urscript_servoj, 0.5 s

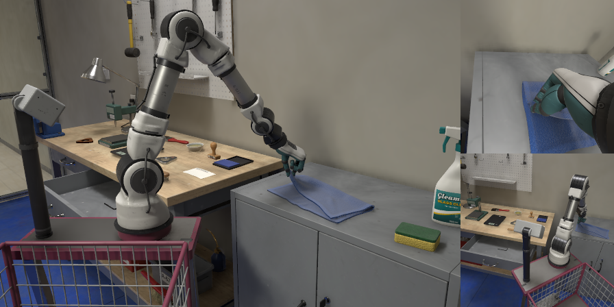R joints 64 16 0 129 37 -2 -10, 525 -564 224, 25 6 -97, 7 -100 -4, 0, tips 14 37 125, 17 53 126, 6 44 68, -10 41 60. Camera -821 -439 684, 96 6 -28, 6 -100 -3
servoj([1.1153, 0.2745, 0.0029, 2.2516, 0.6435, -0.0432, -0.1707])
rq_move(255)
set_thumb([0.014, 0.037, 0.125])
set_index([0.017, 0.053, 0.126])
set_middle([0.006, 0.044, 0.068])
set_ring([-0.010, 0.041, 0.060])

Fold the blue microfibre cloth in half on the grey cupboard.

servoj([1.3999, 0.1412, 0.2307, 2.3202, 0.6166, 0.0744, -0.2743])
set_thumb([0.018, 0.070, 0.110])
set_index([0.022, 0.022, 0.110])
set_middle([0.006, 0.045, 0.063])
set_ring([-0.010, 0.042, 0.057])
